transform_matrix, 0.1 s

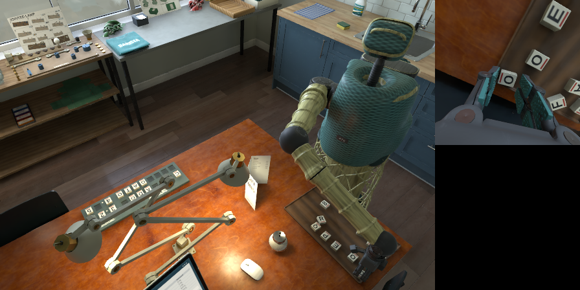R 638 368 52, 0 0 -100, -100 0 0, 43. Base. Camera 1390 313 1301, -50 -50 -71, -68 73 -3
matrix: 0.004 -1.000 -0.001 0.638 -1.000 -0.004 0.004 0.368 -0.004 0.001 -1.000 0.052; gripper: 0.043
base: 0.000 0.000 0.000

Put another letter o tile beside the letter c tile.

matrix: 0.004 -1.000 -0.001 0.637 -1.000 -0.004 0.004 0.367 -0.004 0.001 -1.000 0.042
